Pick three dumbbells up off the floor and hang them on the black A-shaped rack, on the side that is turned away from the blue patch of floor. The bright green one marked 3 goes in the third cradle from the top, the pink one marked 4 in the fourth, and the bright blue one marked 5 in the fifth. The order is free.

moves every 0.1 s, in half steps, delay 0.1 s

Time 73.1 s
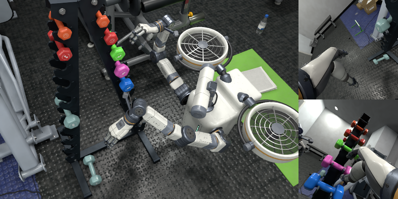C556 R490741498437556446452417470064t515507624i523585626m507586625r490540566l478539560e521800537 L471785392499600500588501548096t515512623i521394624m504394625r487393622l472396602e547774388

done
